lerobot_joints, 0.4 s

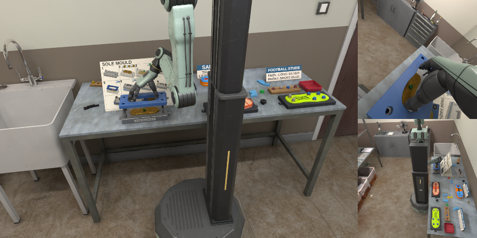R joints 79 -10 118 37 -104 -75, 253 -259 118, -3 2 -100, 99 13 -3, 115, tips 23 4 151, 30 139 143, 5 156 143, -16 141 141. Torso joints 790. Base. Camera 180 1000 825, -7 -82 -57, -99 11 -4
{"j1.pos": 78.5, "j2.pos": -9.5, "j3.pos": 118.3, "j4.pos": 36.6, "j5.pos": -104.1, "j6.pos": -75.1, "grip.pos": 100, "thumb_x.pos": 22.5, "thumb_y.pos": 4.4, "thumb_z.pos": 150.9, "index_x.pos": 29.7, "index_y.pos": 138.7, "index_z.pos": 143.3, "middle_x.pos": 5.3, "middle_y.pos": 155.8, "middle_z.pos": 142.8, "ring_x.pos": -16.3, "ring_y.pos": 140.9, "ring_z.pos": 140.9, "t1.pos": 789.9, "forward.pos": 0.0, "left.pos": 0.0, "turn_left.pos": 0.0}

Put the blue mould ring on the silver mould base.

{"j1.pos": 78.8, "j2.pos": -10.1, "j3.pos": 116.5, "j4.pos": 36.7, "j5.pos": -102.1, "j6.pos": -76.8, "grip.pos": 100, "thumb_x.pos": 31.1, "thumb_y.pos": -34.4, "thumb_z.pos": 137.8, "index_x.pos": 37.3, "index_y.pos": 145.4, "index_z.pos": 139.0, "middle_x.pos": 6.1, "middle_y.pos": 173.2, "middle_z.pos": 130.9, "ring_x.pos": -29.4, "ring_y.pos": 157.6, "ring_z.pos": 130.5, "t1.pos": 790.2, "forward.pos": -0.2, "left.pos": 0.0, "turn_left.pos": 0.0}
